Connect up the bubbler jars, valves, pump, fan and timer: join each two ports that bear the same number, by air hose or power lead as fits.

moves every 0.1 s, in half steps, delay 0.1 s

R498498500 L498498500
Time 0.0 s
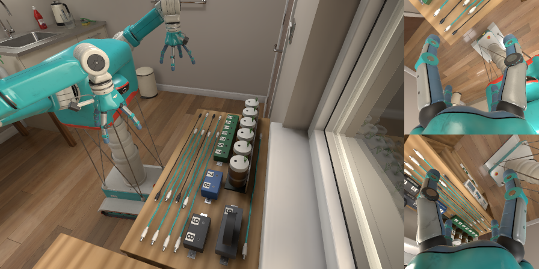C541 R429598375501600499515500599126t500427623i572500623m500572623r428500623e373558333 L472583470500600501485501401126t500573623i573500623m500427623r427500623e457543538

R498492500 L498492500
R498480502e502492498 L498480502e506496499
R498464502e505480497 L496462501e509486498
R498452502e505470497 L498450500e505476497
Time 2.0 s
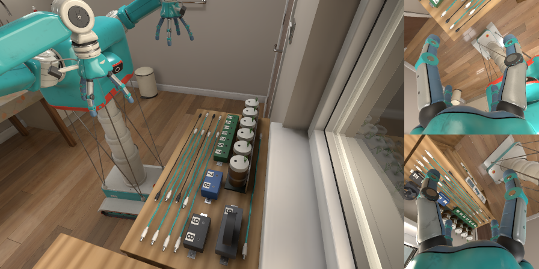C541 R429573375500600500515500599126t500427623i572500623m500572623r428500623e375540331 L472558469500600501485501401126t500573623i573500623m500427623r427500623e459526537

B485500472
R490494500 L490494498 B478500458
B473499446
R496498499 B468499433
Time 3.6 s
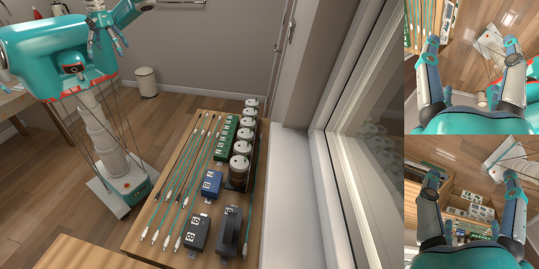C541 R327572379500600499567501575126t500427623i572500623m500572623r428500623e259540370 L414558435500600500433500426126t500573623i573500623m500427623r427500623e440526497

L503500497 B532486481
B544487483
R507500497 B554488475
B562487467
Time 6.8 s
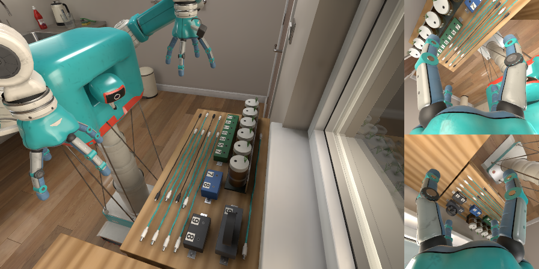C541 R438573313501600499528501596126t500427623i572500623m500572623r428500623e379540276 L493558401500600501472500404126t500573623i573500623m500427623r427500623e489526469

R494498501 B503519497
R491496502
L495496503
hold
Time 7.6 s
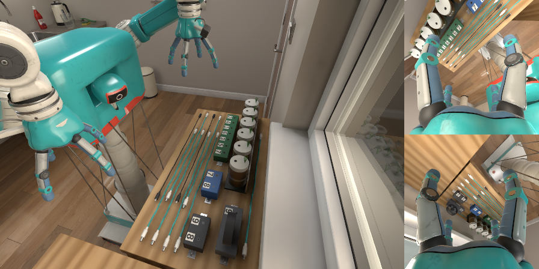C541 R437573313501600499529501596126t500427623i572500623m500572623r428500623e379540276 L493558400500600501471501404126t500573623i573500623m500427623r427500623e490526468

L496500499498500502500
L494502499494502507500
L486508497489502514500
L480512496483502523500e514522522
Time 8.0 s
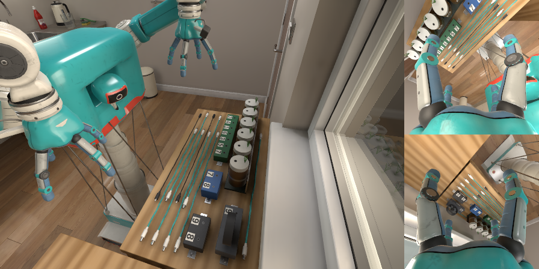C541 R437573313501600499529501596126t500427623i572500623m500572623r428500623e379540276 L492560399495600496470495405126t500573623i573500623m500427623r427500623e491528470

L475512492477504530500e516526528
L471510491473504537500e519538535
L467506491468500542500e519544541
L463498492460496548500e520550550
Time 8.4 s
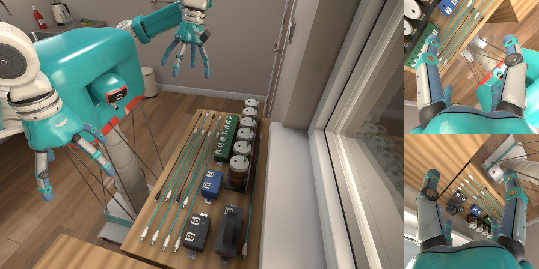C541 R437573313501600499529501596126t500427623i572500623m500572623r428500623e379540276 L485562397469592477474469409126t500573623i573500623m500427623r427500623e495535477

L464486494457494554500e517558559
L469472499454490559500e515564563
L479458503451482563500e510574574
L493446511451476565500e503572579
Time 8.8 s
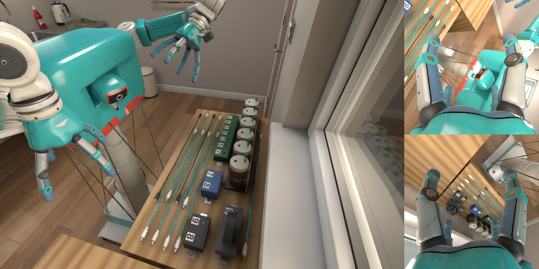C541 R437572313501600499529500596126t500427623i572500623m500572623r428500623e379540276 L478556395440559447502434425126t500573623i573500623m500427623r427500623e498548491

L512440521452470569500e494572581
L532436530455464572500e485576587
Re500500500 L553438539459456573500e476572587
L573450549465452574500e468566589
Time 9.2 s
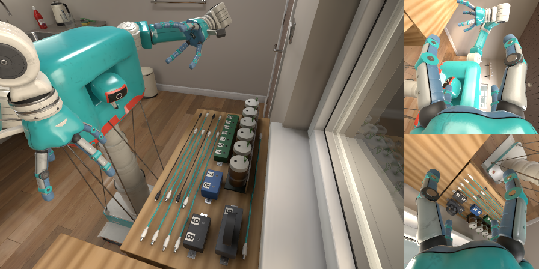C541 R437572313501600499529501596126t500427623i572500623m500572623r428500623e378540276 L485542400442504419555428457126t500573623i573500623m500427623r427500623e495563509

L591468560473448576500e459560589
L602486568479444575500e449552591
L604514577487442575500e441548587
L603542581495444575500e439536581
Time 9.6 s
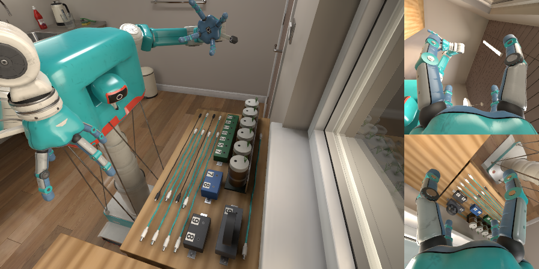C541 R437572313501600499529500596126t500427623i572500623m500572623r428500623e379540276 L507539414488469406595468499126t500573623i573500623m500427623r427500623e485574528

L592570582506446573500e436524576
L576594583514448573500e435512569
L555610584519452570500
L531624581525458569500
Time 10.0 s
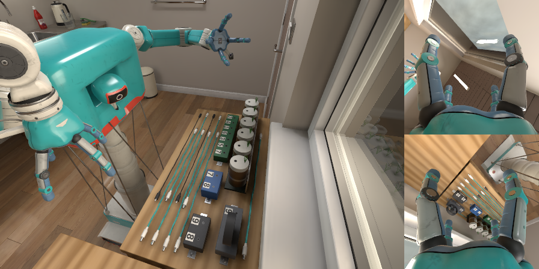C541 R437572313501600499529500596126t500427623i572500623m500572623r428500623e379540276 L525558432539485409591518536126t500573623i573500623m500427623r427500623e471577544

L509630580530462566500e440488548
L487632577535468563500e443484545
L465628572536474559500e451478534
L450618567537480555500e456478531
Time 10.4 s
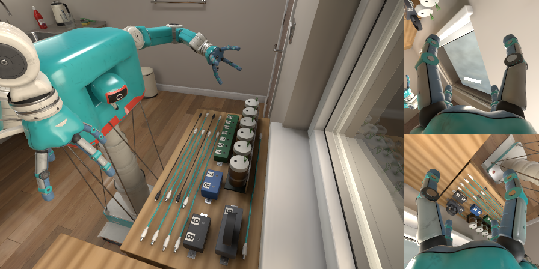C541 R437573313501600499529501596126t500427623i572500623m500572623r428500623e379541276 L524588449557530423563543564126t500573623i573500623m500427623r427500623e459574553

L439604562536484551500e464472523
L432590556533488546500e469474518
L433574552530492542500e475476513
L437558545527496535500e479478512
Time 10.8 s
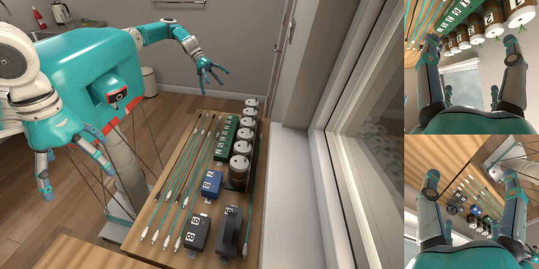C541 R437572313501600499529501596126t500427623i572500623m500572623r428500623e379540276 L510609462547565440541544580126t500573623i573500623m500427623r427500623e451569558

L445544537522498528500e487482505
L455532527516498522500e488488506
L469520518511498515500e493494505
L483508511506500508500e498498500
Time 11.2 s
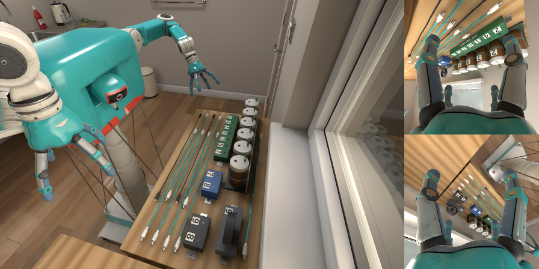C541 R437572313501600499529501596126t500427623i572500623m500572623r428500623e379540276 L500618468536579450532539586126t500573623i573500623m500427623r427500623e448565559

Le500500498
hold
hold
hold
hold
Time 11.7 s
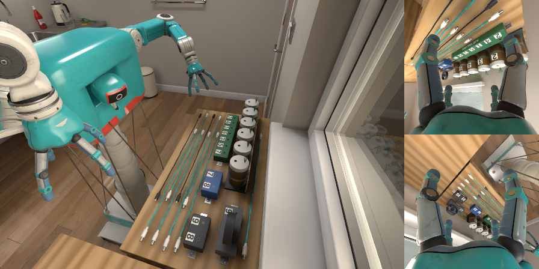C541 R437573313501600499529501596126t500427623i572500623m500572623r428500623e379540276 L499618469535580451532539586126t500573623i573500623m500427623r427500623e448565559

hold
L498496500
hold
L498496502
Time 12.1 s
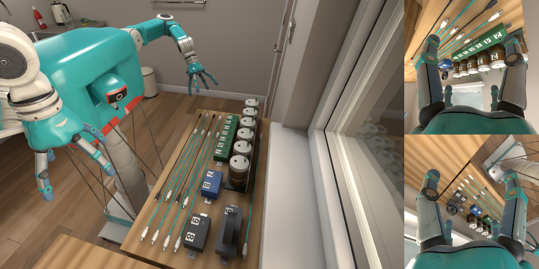C541 R437573313501600499529501596126t500427623i572500623m500572623r428500623e379540276 L499618469535580451532539586126t500573623i573500623m500427623r427500623e448565559

hold
hold
hold
R500498502
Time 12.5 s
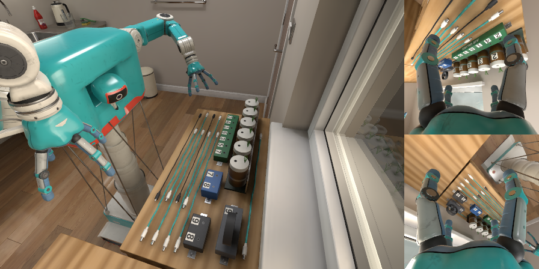C541 R437573313501600499529501596126t500427623i572500623m500572623r428500623e379540276 L499618469535580451532539586126t500573623i573500623m500427623r427500623e448565559

R502500509504498501500
R504504517512494501500
R508506526520492500500
R512506538526490502500
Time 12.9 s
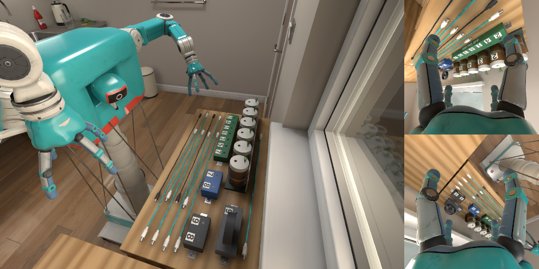C541 R438573315500600505526495596126t500427623i572500623m500572623r428500623e380541276 L499618469535580451532539586126t500573623i573500623m500427623r427500623e448565559

R516508549533488501500
R520506558541488501500
R524502567549488501500e521518497
R526494574555490500500e521520497
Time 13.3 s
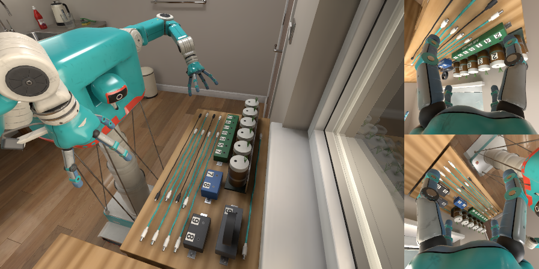C541 R442575327497595531518470594126t500427623i572500623m500572623r428500623e385545275 L499618469535580451532539586126t500573623i573500623m500427623r427500623e448565559

R531486579560492499500e527524498
R537478580566496498500e531530499 L500498500
R546468576572502498500e529538498
R559458567577510497500e527546498
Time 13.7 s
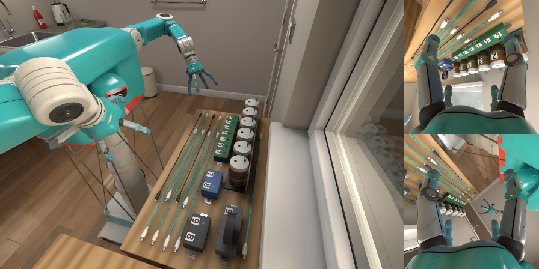C541 R449571345495571570513431571126t500427623i572500623m500572623r428500623e391552275 L499618469535580451532539586126t500573623i573500623m500427623r427500623e448565559

R572452555578518499500e531550501
R586450538578526501500e532554503
R603456517577538505500e528554504
R618468494575548511500e527560508
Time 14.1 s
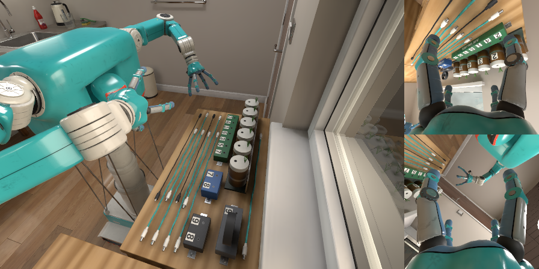C541 R467560356508521597520404519126t500427623i572500623m500572623r428500623e398563275 L499618469535580451532539586126t500573623i573500623m500427623r427500623e448565559

R630492470569556520500e528570512
R639522449563562529500e525572516
R637558437553564537500e521570517
R620580439542560540500e518560518
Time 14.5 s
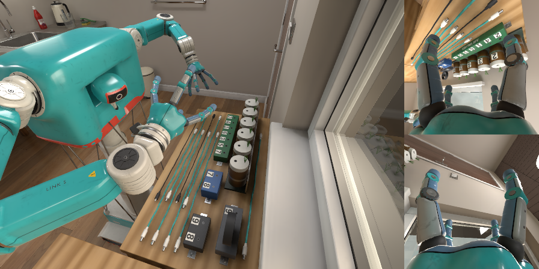C541 R497560349548478585531413461126t500427623i572500623m500572623r428500623e404577278 L499618469535580451532539586126t500573623i573500623m500427623r427500623e448565559

R592584455529550537500e516548518
R566580478517538535500e517536516
R550580495508530537500e517526514
R538590506501522539500e519526517
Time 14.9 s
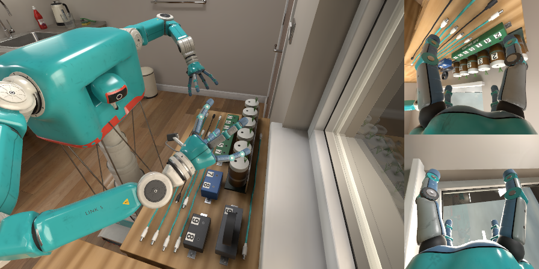C541 R517578340579482559534432435126t500427623i572500623m500572623r428500623e408585282 L499618469535580451532539586126t500573623i573500623m500427623r427500623e448565559

R524600520497514542500e519524517
R514606536493506550500e525518518
R505594550485496556500e535500516
R496570552479492557500e544480516
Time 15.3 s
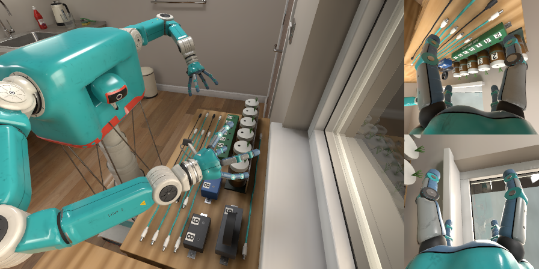C541 R522601345584513552550444434126t500427623i572500623m500572623r428500623e414588286 L499618469535580451532539586126t500573623i573500623m500427623r427500623e448565559

R487550548476490554500e546466514
R479540538474490552500e544460514
R471536530472490551500
R462528522471492549500
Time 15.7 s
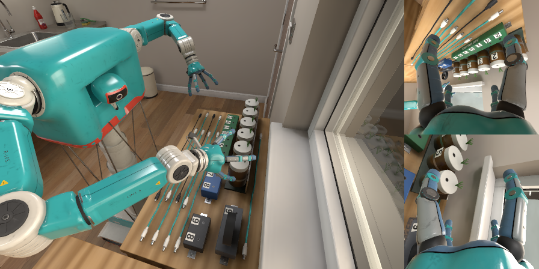C541 R519613354568553551573457447126t500427623i572500623m500572623r428500623e423580289 L499618469535580451532539586126t500573623i573500623m500427623r427500623e448565559

R456522515469492544500
R453516508468490540500
R452510502469492538500
R452502495471492537500
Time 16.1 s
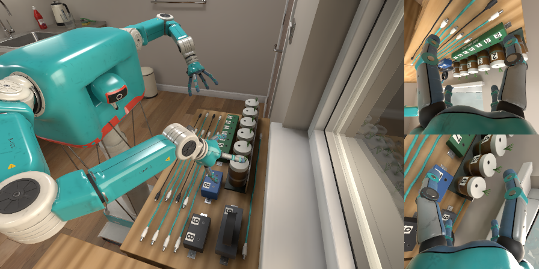C541 R509619356543582538587472460126t500427623i572500623m500572623r428500623e430572292 L499618469535580451532539586126t500573623i573500623m500427623r427500623e448565559

R451498491472494535500
R454494487473494531500
R458490486473494527500
R462486485476494523500
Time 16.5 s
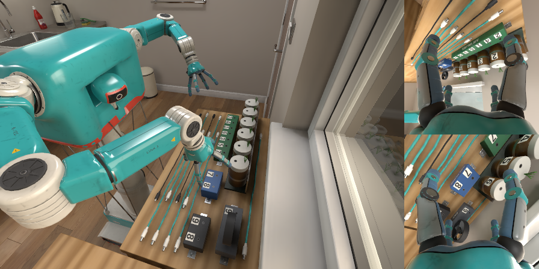C541 R499620353521596521594487468126t500427623i572500623m500572623r428500623e434565295 L499618469535580451532539586126t500573623i573500623m500427623r427500623e448565559

R466484486479496522500
R470484487482496518500
R476486488484498515500
R479488491487498511500
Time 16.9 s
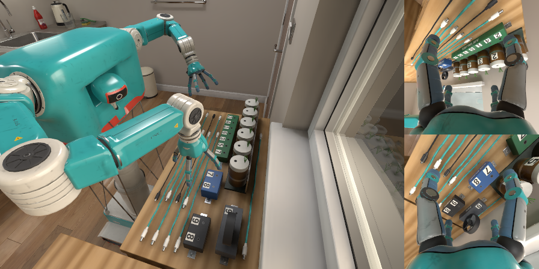C541 R492617350506600506596496472126t500427623i572500623m500572623r428500623e437560297 L499618469535580451532539586126t500573623i573500623m500427623r427500623e448565559

R485488493490498508500
R489492495495498505500
R494496499497500503500
hold
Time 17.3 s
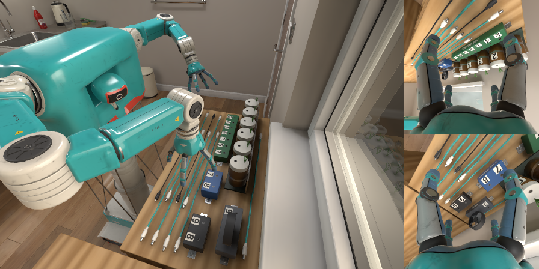C541 R489616348500600500596500473126t500427623i572500623m500572623r428500623e437559298 L499618469535580451532539586126t500573623i573500623m500427623r427500623e448565559

hold
hold
hold
R500496500
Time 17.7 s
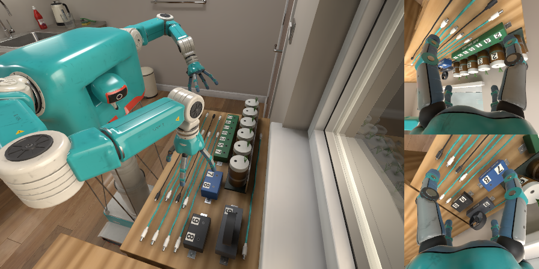C541 R489616348500600500596500473126t500427623i572500623m500572623r428500623e438559298 L499618469535580451532539586126t500573623i573500623m500427623r427500623e448565559

R498494502
hold
R498496500
hold
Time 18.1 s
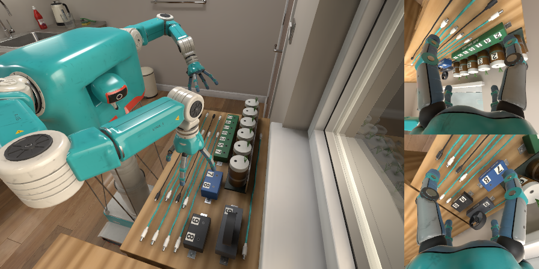C541 R489615348500600500596500473126t500427623i572500623m500572623r428500623e438559298 L499618469535580451532539586126t500573623i573500623m500427623r427500623e448565559

hold
Ri502500499r498500499
Ri508500496r492500496
Ri516500491r484500491
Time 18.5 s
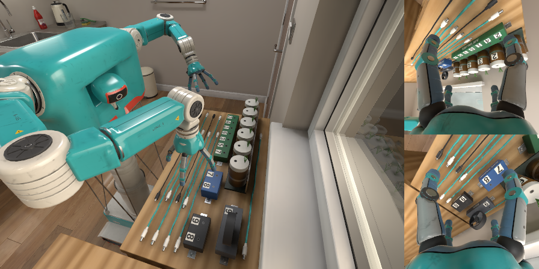C541 R489615348500600500596500473126t500427623i573500623m500572623r427500623e438559298 L499618469535580451532539586126t500573623i573500623m500427623r427500623e448565559

Ri516500491r484500491
Ri515500490r485500490
Ri510500492r490500492
hold
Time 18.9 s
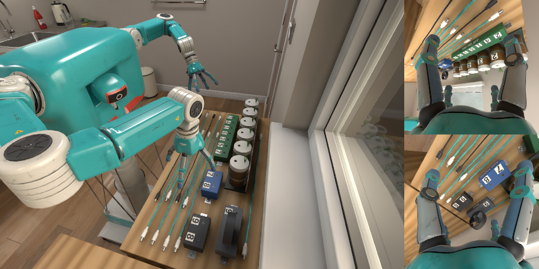C541 R489615348500600500596500473126t500427623i592500612m500572623r408500612e437559298 L499618469535580451532539586126t500573623i573500623m500427623r427500623e448565559

hold
hold
R498508502t500508500m500492500 L502510500t500492500i491500500m500509500r509500500
R498522502t500512500i501500500m500488500r499500500 L504522501t500488500i488500500m500512500r512500500
